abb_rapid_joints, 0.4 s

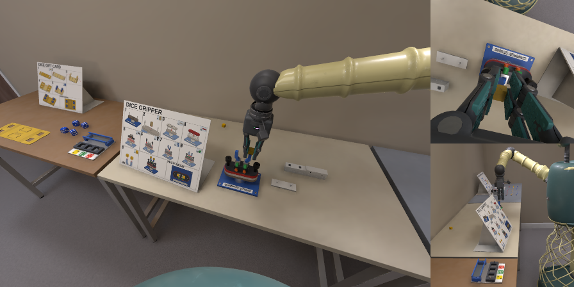R joints 128 39 63 123 -66 -73 -94, 581 -80 198, 1 3 -100, 22 98 4, 19. Torso joints 597. Base. Camera 135 7 605, 76 7 -65, 9 -100 0
MoveAbsJ [128.0,39.3,63.3,123.0,-65.9,-72.6,-94.0], vmax, fine, tool0;
g_MoveTo 18.6;
Set_torso [597.4];
Set_base [0.0,0.0,0.0];

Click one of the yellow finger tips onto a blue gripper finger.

MoveAbsJ [127.8,39.3,63.1,123.2,-66.2,-72.3,-93.9], vmax, fine, tool0;
g_MoveTo 10.1;
